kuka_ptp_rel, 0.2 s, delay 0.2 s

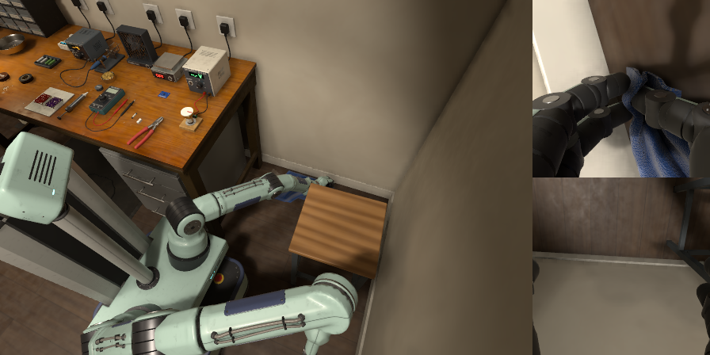R joints -37 47 -7 46 -55 123 -101, 612 42 733, 0 0 -100, 0 100 0, 152, tips 0 -92 177, 15 90 178, -15 90 178. L joints 58 88 -19 38 -3 -13 26, 478 941 36, 37 64 -67, -23 -64 -74, 0, tips 0 20 174, 15 0 177, -15 1 176. Torso joints 14. Camera 578 -98 1588, -26 50 -82, 92 39 -5

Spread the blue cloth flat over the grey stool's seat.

L: PTP_REL {A1 -0.97, A2 0.61, A3 -1.07, A4 -0.91, A5 0.35, A6 0.61, A7 -0.72}
